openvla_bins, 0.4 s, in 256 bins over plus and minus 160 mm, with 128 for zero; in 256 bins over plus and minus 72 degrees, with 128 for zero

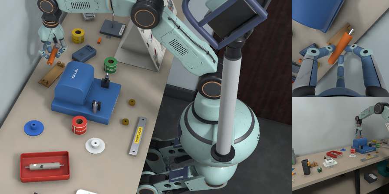R -369 -171 1775, -13 67 73, -98 -18 -1, 26, tips 0 -22 147, 17 11 146, -17 11 145. Camera 1354, 13 -67 -73

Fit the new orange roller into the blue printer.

177 137 93 128 130 130 20 128 128 128 128 128 128 128 128 128
